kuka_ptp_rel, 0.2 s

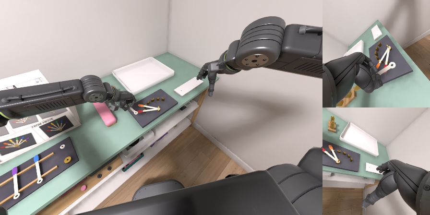R joints 144 71 -121 135 83 -75 64, 421 -239 1074, 0 0 -100, 100 0 0, 81, tips 13 -10 103, 18 89 104, 3 90 105, -11 90 102, -24 88 86. L joints 96 46 -103 115 74 -47 28, 489 74 926, -1 0 -100, -67 75 1, 1, tips 15 -29 91, 16 -47 92, 5 -38 53, -8 -36 47, -18 -35 42. Torso joints 672. Base. Camera 129 -15 1338, 62 -12 -77, -18 -98 0

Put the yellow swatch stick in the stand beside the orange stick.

R: PTP_REL {A1 0.05, A2 -0.01, A3 0.04, A4 -0.01, A5 0.07, A6 -0.04, A7 -0.01}
L: PTP_REL {A1 -0.64, A2 -8.72, A3 -0.42, A4 -7.34, A5 -0.88, A6 0.25, A7 3.05}
L: GRIP(0.0)
